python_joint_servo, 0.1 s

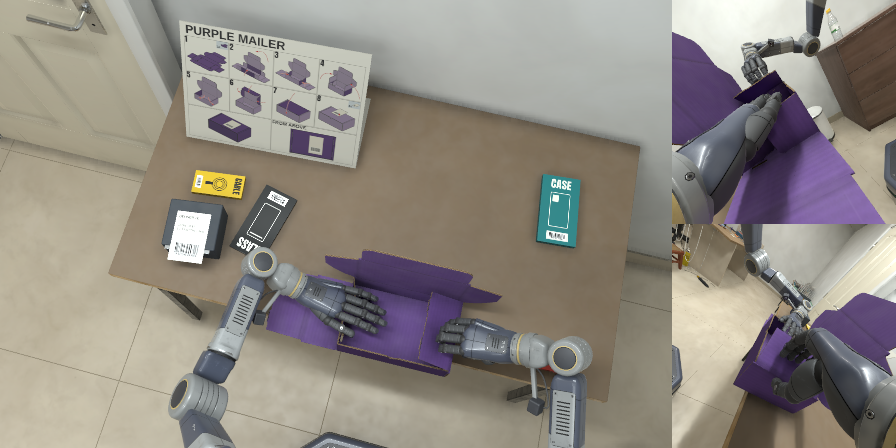R joints 49 46 -57 84 96 -90 -68, 458 -129 882, 0 36 -93, -1 93 36, 39, tips 16 26 123, 21 78 125, 4 81 124, -12 83 121, -28 85 109. L joints 38 43 -55 55 103 -93 -89, 470 112 790, -17 -51 -84, 4 85 -53, 28, tips 51 -105 74, 26 -143 97, 5 -153 102, -18 -145 98, -40 -122 85. Torso joints 520. Base. Camera 212 52 2279, 30 9 -95, 26 -97 -1
right.servo_j([0.861, 0.809, -0.995, 1.461, 1.678, -1.576, -1.193])
right.gripper.move(0.039)
right.move_thumb(0.016, 0.026, 0.123)
right.move_index(0.021, 0.078, 0.125)
right.move_middle(0.004, 0.081, 0.124)
right.move_ring(-0.012, 0.083, 0.121)
right.move_little(-0.028, 0.085, 0.109)
left.servo_j([0.668, 0.759, -0.960, 0.957, 1.801, -1.630, -1.560])
left.gripper.move(0.028)
left.move_thumb(0.051, -0.105, 0.074)
left.move_index(0.026, -0.143, 0.097)
left.move_middle(0.005, -0.153, 0.102)
left.move_ring(-0.018, -0.145, 0.098)
left.move_little(-0.040, -0.122, 0.085)
torso.move(0.520)
base.move(0.000, 0.000, 0.000)

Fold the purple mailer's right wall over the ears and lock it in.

right.servo_j([0.842, 0.786, -0.993, 1.432, 1.680, -1.554, -1.226])
right.gripper.move(0.057)
right.move_thumb(0.015, 0.011, 0.124)
right.move_index(0.021, 0.084, 0.126)
right.move_middle(0.004, 0.082, 0.125)
right.move_ring(-0.012, 0.084, 0.121)
left.servo_j([0.660, 0.752, -0.968, 0.936, 1.788, -1.625, -1.572])
left.gripper.move(0.032)
left.move_thumb(0.053, -0.102, 0.078)
left.move_ring(-0.018, -0.144, 0.098)
left.move_little(-0.041, -0.121, 0.086)
torso.move(0.519)
